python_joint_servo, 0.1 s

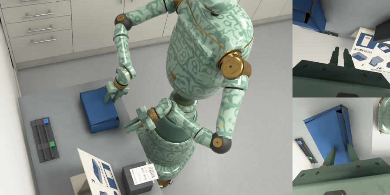R joints 65 16 -92 90 72 -95 23, 468 -34 92, 34 -3 -94, -94 7 -34, 38. L joints 39 48 -79 121 6 -81 110, 467 180 150, 88 -4 -47, 5 100 -1, 16. Torso joints 482. Base. Camera 886 836 1435, -36 -49 -80, -90 42 15
right.servo_j([1.136, 0.274, -1.598, 1.573, 1.262, -1.652, 0.396])
right.gripper.move(0.038)
left.servo_j([0.687, 0.830, -1.379, 2.106, 0.102, -1.420, 1.929])
left.gripper.move(0.016)
torso.move(0.482)
base.move(0.000, 0.000, 0.000)

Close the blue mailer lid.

right.servo_j([1.135, 0.274, -1.598, 1.570, 1.264, -1.650, 0.394])
right.gripper.move(0.036)
